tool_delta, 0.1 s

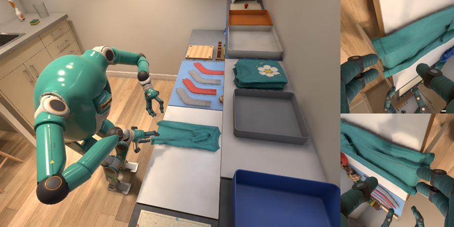R -155 802 622, 57 69 45, -80 59 12, 53, tips 0 -36 145, 12 34 147, -12 34 147. L -135 806 808, 32 68 -66, 78 -59 -23, 52, tips 0 35 145, 12 -34 147, -12 -34 146. Base. Camera 877, -5 71 70, 100 7 0

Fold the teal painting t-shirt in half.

R500510501508497500501t500500500i500500500m500500500 L503495503492499499501t500501500i500500500m500500500 B500500500
